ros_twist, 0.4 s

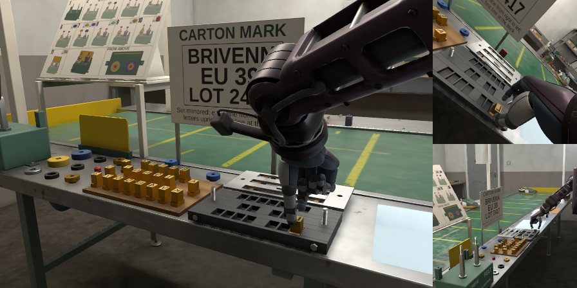R 377 -253 40, 1 0 -100, 100 -3 1, 18, tips 13 18 105, 13 61 105, 6 37 58, -8 35 51, -19 34 47. Base. Camera -54 -371 242, 84 48 -24, 49 -87 -1

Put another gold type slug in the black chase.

twist: {linear: {x: 0.004, y: 0.128, z: 0.024}, angular: {x: 0.00, y: 0.00, z: 0.00}}
gripper: {position: 0.018}
thumb: {thumb_x: -0.003, thumb_y: 0.002, thumb_z: 0.001}
index: {index_x: 0.000, index_y: -0.002, index_z: 0.001}
middle: {middle_x: 0.000, middle_y: 0.000, middle_z: 0.007}
ring: {ring_x: 0.000, ring_y: 0.000, ring_z: 0.005}
little: {little_x: 0.002, little_y: -0.002, little_z: 0.007}
cmd_vel: {linear: {x: 0.000, y: 0.000}, angular: {z: 0.000}}
